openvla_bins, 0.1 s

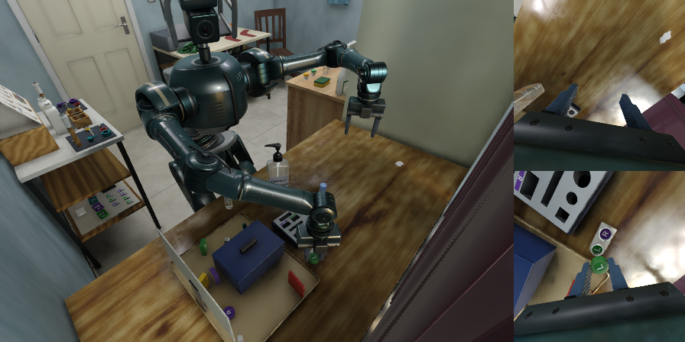R 167 248 762, 4 77 64, 100 -4 -1, 31. L 366 -140 928, 5 76 64, 96 15 -25, 78. Base. Camera 744, -5 -76 -65

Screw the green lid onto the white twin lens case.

128 128 128 128 128 128 62 128 128 128 128 128 128 180 128 128 128
